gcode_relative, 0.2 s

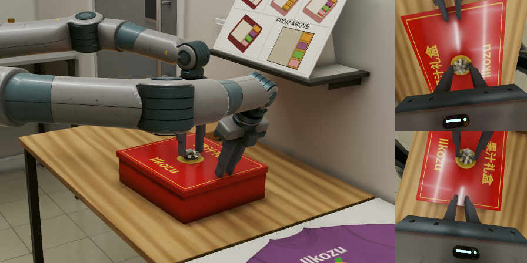R 637 -359 109, -2 42 -91, 100 6 0, 21. L 628 -216 120, 0 0 -100, -100 -5 0, 46. Base. Camera -214 -1501 714, 53 78 -33, 83 -55 2

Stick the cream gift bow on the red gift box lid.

T2 G91 G1 X-0.1 Y0.3 Z1.2 A0.1 B-0.2 C0.0 S45.4
